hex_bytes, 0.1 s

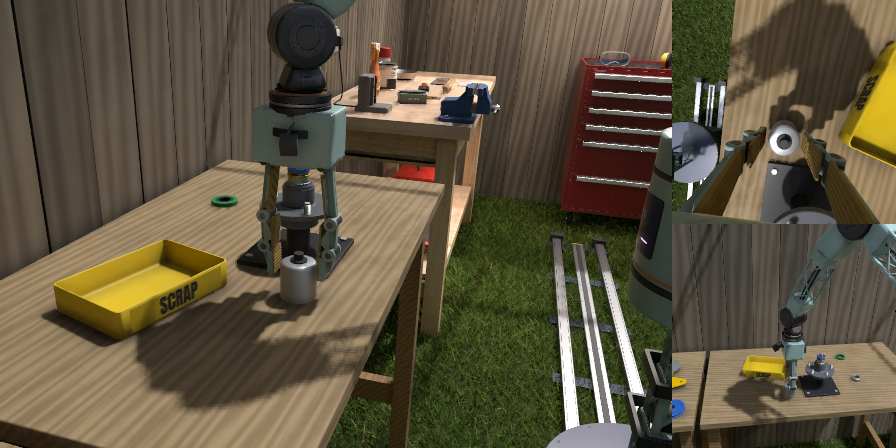R -47 397 869, 0 100 0, -96 0 29, 70. Base. Camera 460, 1 36 93, 100 -3 0

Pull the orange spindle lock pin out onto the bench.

7F68046F8800800800CEA800800800
